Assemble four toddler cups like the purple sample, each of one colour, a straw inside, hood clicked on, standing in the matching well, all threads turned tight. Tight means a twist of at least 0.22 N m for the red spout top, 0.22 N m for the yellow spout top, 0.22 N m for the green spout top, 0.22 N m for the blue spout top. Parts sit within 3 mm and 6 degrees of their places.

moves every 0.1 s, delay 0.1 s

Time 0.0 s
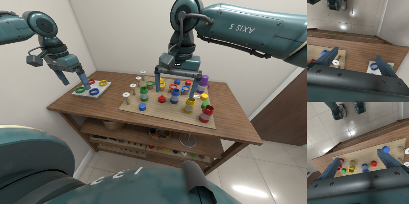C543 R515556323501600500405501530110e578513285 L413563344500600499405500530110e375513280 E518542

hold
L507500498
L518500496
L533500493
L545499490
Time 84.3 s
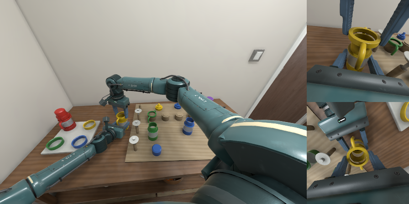C535 R449603366499600500407499537061e519543339 L450618367525531592597500474057e404579253 E465534

R500505500
R500505500
R500505500
R500506500
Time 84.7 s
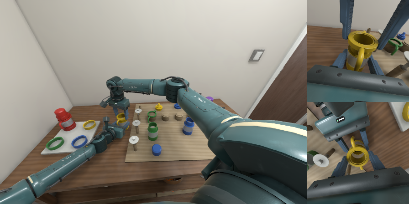C535 R449605366499600500407499537061e519545339 L450618367525531592597500474057e404579253 E465534

R500506500
R500506500
R500505500
R500505500
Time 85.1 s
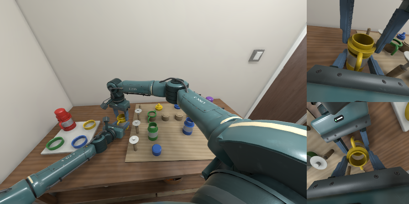C535 R449608366499600500407499537061e519546339 L450618367525531592597500474057e404579253 E465534

R500505500
R500504500
R500502500
hold
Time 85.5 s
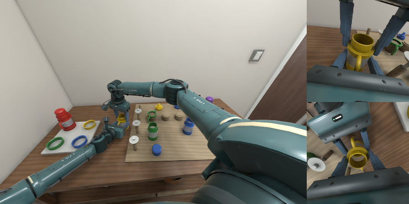C535 R449609366499600500407499537061e519547339 L450618367525531592597500474057e404579253 E465534

hold
R500500500500500500516
hold
hold
R500498500
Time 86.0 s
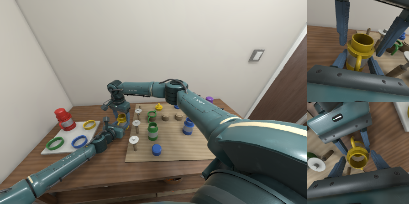C535 R449609366499600500407499537077e519547338 L450618367525531592597500474057e404579253 E465534

R501492501
R503483502499500499500
R511474507
R520469513
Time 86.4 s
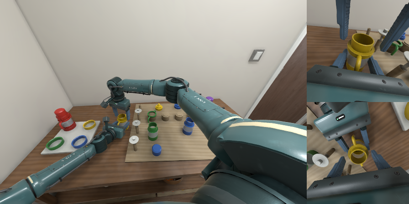C535 R450604366500600500407500537077e519545339 L450618367525531592597500474057e404579253 E465534

R530475519500499500500
R536485523
R536495523
R533501521
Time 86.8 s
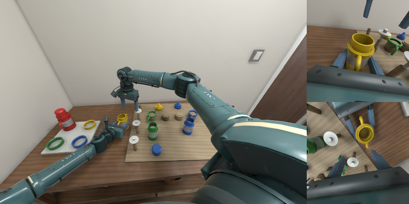C535 R464595375500600500407500536077e529540341 L450618367525531592597500474057e404579253 E465534

R523506515
R512509508
R504507503
hold
